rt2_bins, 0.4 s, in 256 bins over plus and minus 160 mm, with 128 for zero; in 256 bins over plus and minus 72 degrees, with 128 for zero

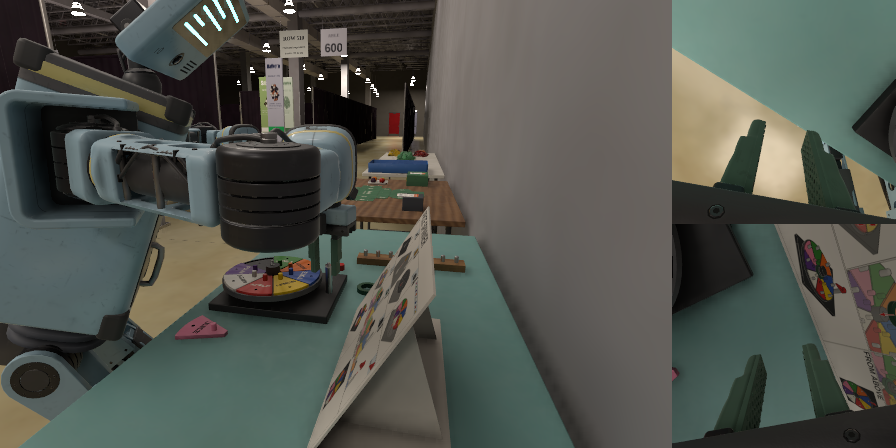R 395 -244 168, 1 0 -100, 73 -69 1, 32. L 364 300 163, -1 -1 -100, -20 -98 1, 32. Base. Camera 197 -862 433, 32 91 -27, 94 -34 0

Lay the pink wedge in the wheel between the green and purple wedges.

0 128 128 128 128 128 128 181 128 128 128 128 128 128 182 130 161 117
